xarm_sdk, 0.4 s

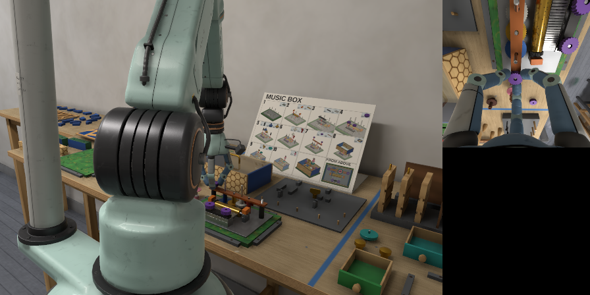R 408 239 76, 0 -1 -100, -89 47 -1, 20, tips 0 -20 147, 15 8 147, -14 9 147. Base. Camera -289 -337 466, 75 59 -30, 62 -78 1
arm.set_servo_cartesian([408.1, 238.9, 76.3, -179.7, -0.2, -117.7])
arm.set_gripper_position(117)
arm.move_thumb(0.0, -19.5, 146.5)
arm.move_index(15.2, 8.0, 146.6)
arm.move_middle(-13.7, 9.3, 147.1)
base.move(0.0, 0.0, 0.0)

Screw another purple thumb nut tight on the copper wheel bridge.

arm.set_servo_cartesian([408.9, 240.3, 76.9, -176.3, -0.5, -168.1])
arm.set_gripper_position(23)
arm.move_thumb(0.0, -2.6, 137.5)
arm.move_index(-6.0, -2.3, 133.5)
arm.move_middle(7.7, -5.9, 131.7)
base.move(0.1, 0.1, 0.0)
